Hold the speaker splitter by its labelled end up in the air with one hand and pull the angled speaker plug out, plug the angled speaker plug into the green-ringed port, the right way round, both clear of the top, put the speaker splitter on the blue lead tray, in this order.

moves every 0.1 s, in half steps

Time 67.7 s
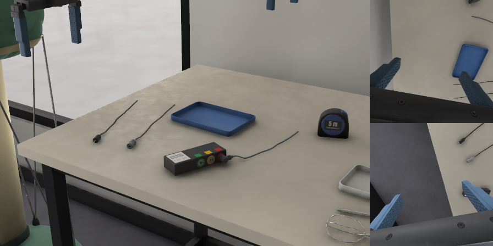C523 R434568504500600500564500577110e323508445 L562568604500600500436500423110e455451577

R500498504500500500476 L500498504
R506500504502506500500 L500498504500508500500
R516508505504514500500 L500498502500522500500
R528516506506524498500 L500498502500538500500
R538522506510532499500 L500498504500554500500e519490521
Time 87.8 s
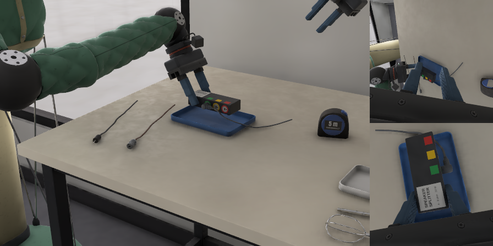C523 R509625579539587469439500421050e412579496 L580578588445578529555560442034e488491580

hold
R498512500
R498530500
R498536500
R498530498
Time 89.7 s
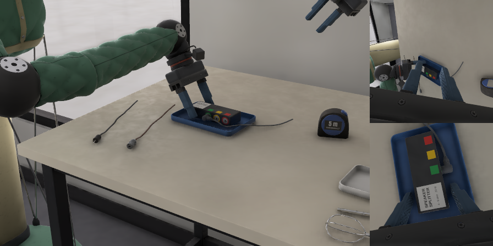C523 R509633579539587469439500421070e410582497 L580578588445578529555560442034e488491580

R494488504
R487472509
R481452513
R477434517e512466493
R479422515e525430488
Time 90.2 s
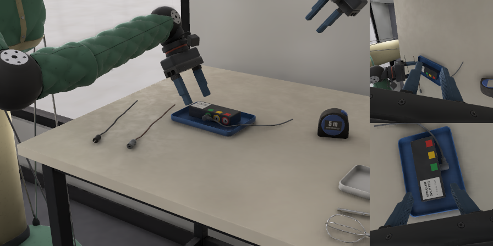C523 R506623582539587470439500421070e412579496 L580578588445578529555560442034e488491580

R483416513e525426488
R485424509e516450493
R490440505
R492460503
R496480502
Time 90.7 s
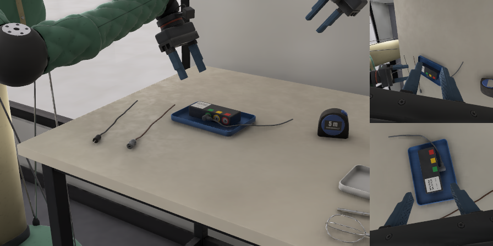C523 R503608584539587470439500421070e416566494 L580578588445578529555560442034e488491580

hold
hold
hold
hold
hold
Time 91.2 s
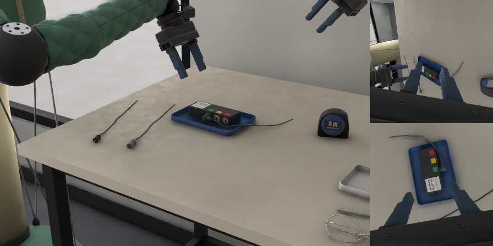C523 R504607584539587469439500421070e416565494 L580578588445578529555560442034e488491580

hold
hold
hold
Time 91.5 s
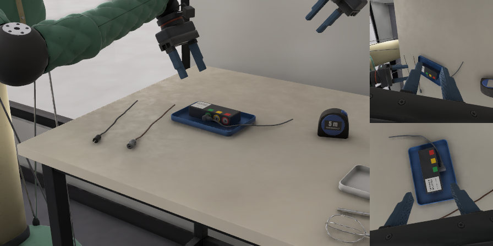C523 R504608584539587469439500421070e416565494 L580578588445578529555560442034e488491580

hold
R496496500
done
